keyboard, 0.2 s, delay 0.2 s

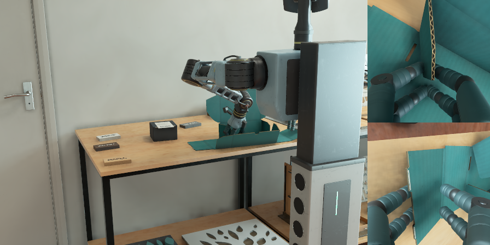R 528 513 1941, -56 82 -14, -79 -58 -20, 32, tips 18 -25 131, 19 24 132, -19 23 131, -19 -24 131. L 217 522 1877, -17 89 42, 74 -17 65, 0, tips 19 1 129, 19 -12 130, -19 -7 127, -19 2 128. Base. Camera 545, -1 23 97, 100 3 0

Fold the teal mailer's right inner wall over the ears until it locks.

R> a27 r44 s28 k1 e1 j6 z19
